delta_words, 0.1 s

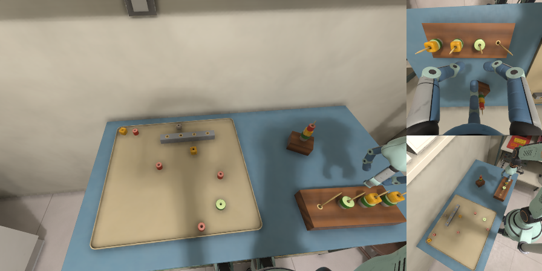R 468 464 221, 0 100 0, -89 0 45, 41, tips 0 -29 146, 24 14 146, -25 14 147. Base. Camera 1469, 0 79 62, 100 0 0

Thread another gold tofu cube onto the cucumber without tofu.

R left 49 down 5 away 20 ccw 1 open 1t500500500i501500500m500501500 B500500500
